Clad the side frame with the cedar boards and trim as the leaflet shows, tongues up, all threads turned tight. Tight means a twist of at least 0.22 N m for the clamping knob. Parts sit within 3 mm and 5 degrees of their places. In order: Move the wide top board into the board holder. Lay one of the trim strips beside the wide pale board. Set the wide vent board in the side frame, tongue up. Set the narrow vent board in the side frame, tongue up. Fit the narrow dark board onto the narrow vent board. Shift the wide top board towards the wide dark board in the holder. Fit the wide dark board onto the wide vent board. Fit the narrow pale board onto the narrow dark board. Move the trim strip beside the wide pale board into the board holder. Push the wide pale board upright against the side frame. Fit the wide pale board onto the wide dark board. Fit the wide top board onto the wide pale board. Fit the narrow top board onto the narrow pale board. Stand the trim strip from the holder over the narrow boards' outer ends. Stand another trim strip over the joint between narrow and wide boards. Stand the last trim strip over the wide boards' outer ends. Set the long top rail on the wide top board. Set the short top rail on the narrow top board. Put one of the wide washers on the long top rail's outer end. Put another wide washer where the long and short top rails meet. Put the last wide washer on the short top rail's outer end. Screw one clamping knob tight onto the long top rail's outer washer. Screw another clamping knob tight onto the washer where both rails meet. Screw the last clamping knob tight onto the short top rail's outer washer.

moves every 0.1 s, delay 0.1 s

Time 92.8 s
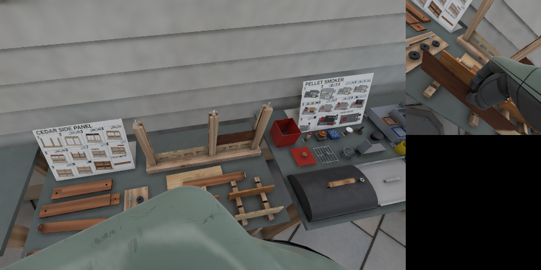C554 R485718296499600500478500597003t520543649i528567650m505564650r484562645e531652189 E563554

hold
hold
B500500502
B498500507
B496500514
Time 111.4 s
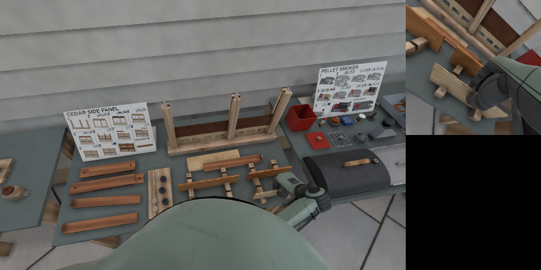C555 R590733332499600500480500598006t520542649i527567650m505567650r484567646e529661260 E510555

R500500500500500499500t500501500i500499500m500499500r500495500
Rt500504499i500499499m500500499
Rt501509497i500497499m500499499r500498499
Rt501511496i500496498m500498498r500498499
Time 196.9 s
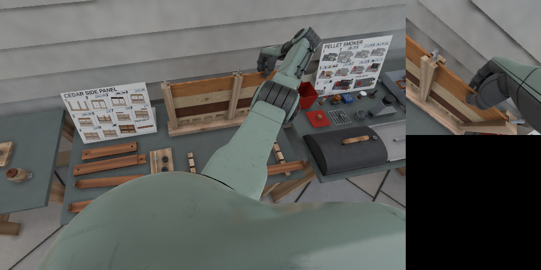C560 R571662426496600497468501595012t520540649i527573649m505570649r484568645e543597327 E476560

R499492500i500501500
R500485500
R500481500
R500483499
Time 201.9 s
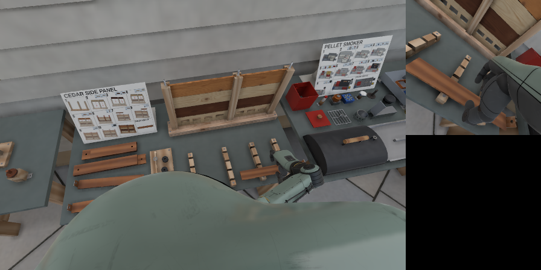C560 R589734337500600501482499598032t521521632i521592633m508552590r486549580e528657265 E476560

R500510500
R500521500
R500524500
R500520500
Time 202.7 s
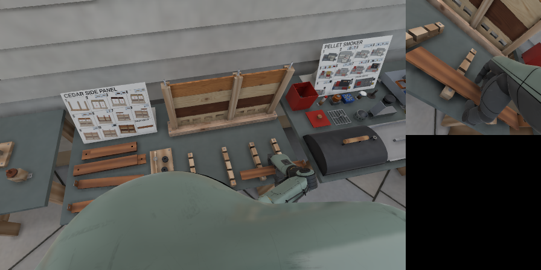C560 R589744337500600501482499598032t521521632i521592633m508552590r486549580e532655267 E476560

R500500501500500501500t500502497i500498497
Rt501505497i501495497
hold
Ri501496499
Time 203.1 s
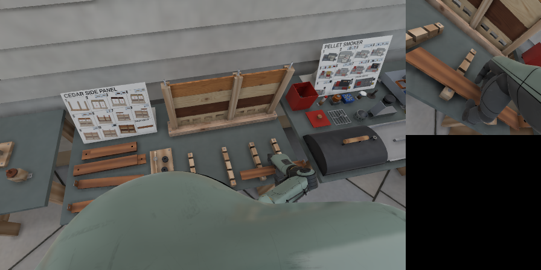C560 R589744337499600501482498598026t522525629i522588631m508552590r486549580e532655267 E476560

Ri501495500
Rt500501500i501495500
Rt500503499i500495500
R500500500500500499500t500503499i500499499
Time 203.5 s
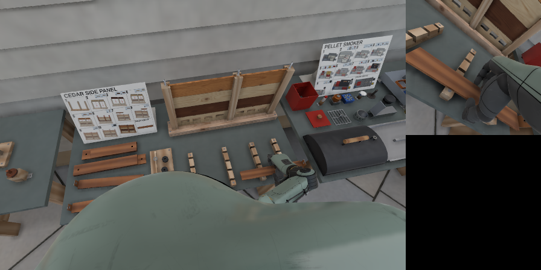C560 R589744337499600501482498598024t522525629i523584631m508552590r486549580e532655267 E476560

Rt500507498i500496498m500500497r500500497
Rt500509497i501492497m500499496r500500496
Rm500500496
Rt501510497i502490496m500500496r500500497
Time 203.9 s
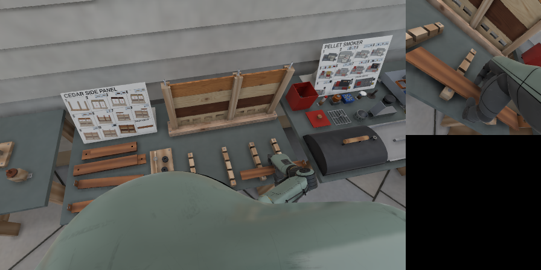C560 R589744337500600502482498598023t522526629i522585631m508552586r486549577e532655267 E476560

R500499500m500500496r500500497
R500496499m500500496r500500497
R500491499t500510497m500500496r500501497
R500487500m500500496r500501497
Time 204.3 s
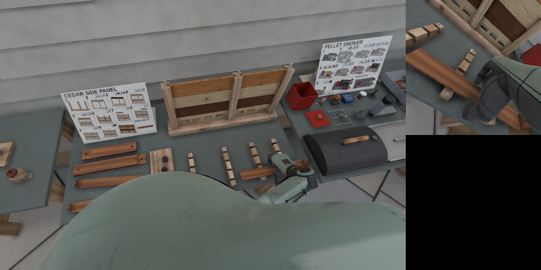C560 R590743337500600502482498598023t523526629i523585631m508552581r486549573e531655266 E476560

R500485500
R500490500m500501497r500501497
hold
hold
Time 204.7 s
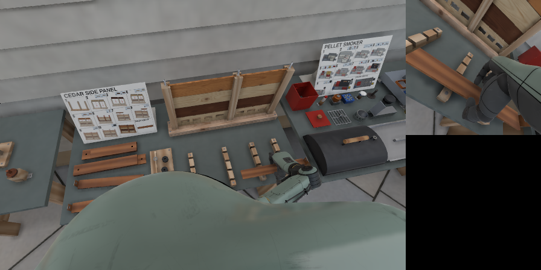C560 R590738337500600501482499598024t522526629i523585631m508553577r486550569e530656265 E476560

Rm500501499r500501498
hold
R499497500
R499492500
R498485501500502500500
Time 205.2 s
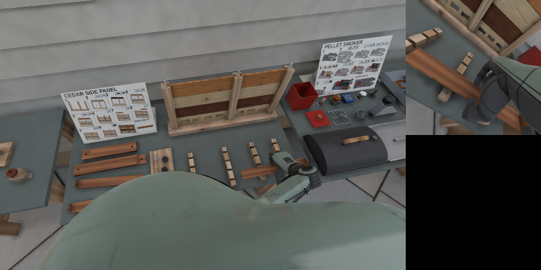C560 R589738337500600501482499598024t522526629i523585631m508554576r486551567e529656265 E476560

R496477502500504500500
R490477504500509501500
R485484507500516501500
R484492510500520500500
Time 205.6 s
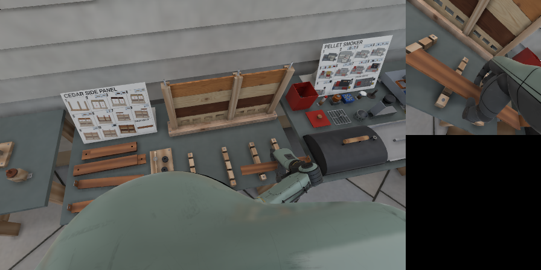C560 R586728339499600502493498600024t522526629i523585631m508554576r486551567e521660262 E476560

R487496512500522500500
R490499513500522501500
R493501513501522500500
R493501513501522500500
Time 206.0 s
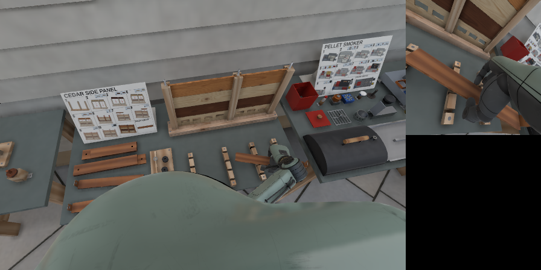C560 R582727343499600501522499598024t522526629i523585631m508554576r486551567e513662259 E476560

R492501513501522500500
R491501513500522500500
R491501513500522500500
R492502512501521500500
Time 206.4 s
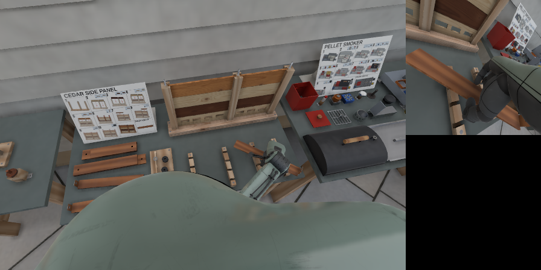C560 R579728349500600502553499585024t522526629i523585631m508554576r486551567e507663258 E476560

R492502512501521500500
R492502512500521501500
R492502513500522501500
R492502513501522500500
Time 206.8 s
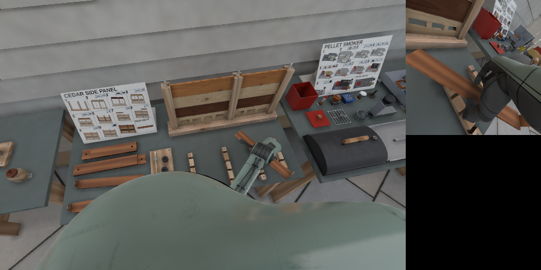C560 R575728354500600503577499564024t522526629i523585631m508554576r486551567e505663260 E476560

R492503513501522500500
R492506513500522500500
R492513512500521500500
R494519510500517500500
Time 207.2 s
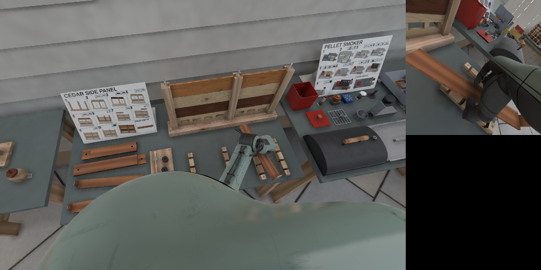C560 R572730360500600503594498534024t522526629i523585631m508554576r486551567e506661268 E476560

R497523506500510500500
R499520502
R499511499
hold
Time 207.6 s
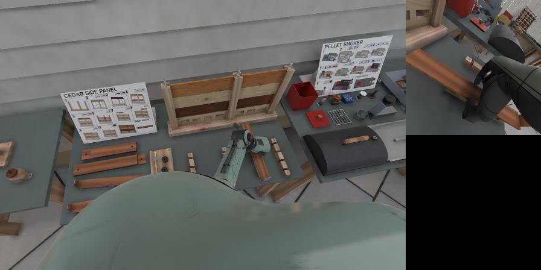C560 R570740363501600503598498518024t522526629i523585631m508554576r486551567e507659275 E476560

hold
R500504500
R500508500
R500508500501501501500
